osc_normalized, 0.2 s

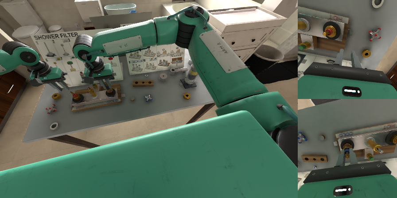R 507 120 112, 0 -1 -100, 1 100 -1, 15. L 562 359 95, 1 0 -100, 0 100 0, 26. Base. Camera 123 -14 526, 52 -13 -85, -24 -97 0

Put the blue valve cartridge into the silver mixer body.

[-0.002, 0.002, -0.027, 0.000, 0.000, 0.000, 0.99, 0.000, 0.000, 0.000, 0.000, 0.000, 0.000, 0.53, 0.000, 0.000, 0.000]
